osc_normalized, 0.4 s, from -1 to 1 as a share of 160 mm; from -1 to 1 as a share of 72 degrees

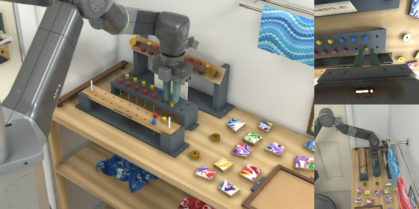R 366 -565 91, 0 0 -100, -91 -42 0, 20. Camera -747 37 944, 73 -37 -57, -44 -90 1

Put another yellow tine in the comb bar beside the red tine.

[0.006, -0.015, -0.111, 0.000, 0.000, 0.000, 0.65]
